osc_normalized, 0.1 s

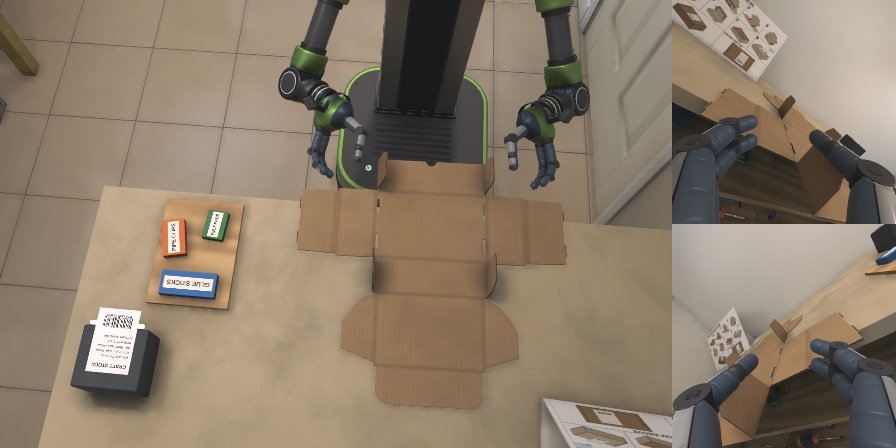R 474 -184 48, 97 24 1, 21 -81 -55, 57, tips 0 -37 145, 12 37 146, -12 37 146. L 463 188 48, 98 -19 3, -17 -82 55, 56, tips 0 36 145, 12 -36 146, -12 -36 146. Base. Camera 1063 -115 1193, -37 -5 -93, -10 99 -2

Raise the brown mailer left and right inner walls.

[0.046, -0.011, -0.083, 0.000, 0.000, 0.000, 0.04, 0.000, 0.000, 0.000, 0.000, 0.000, 0.000, 0.000, 0.000, 0.000, 0.045, 0.017, -0.086, 0.000, 0.000, 0.000, 0.04, 0.000, 0.000, 0.000, 0.000, 0.000, 0.000, 0.000, 0.000, 0.000, 0.000, 0.000, 0.000]
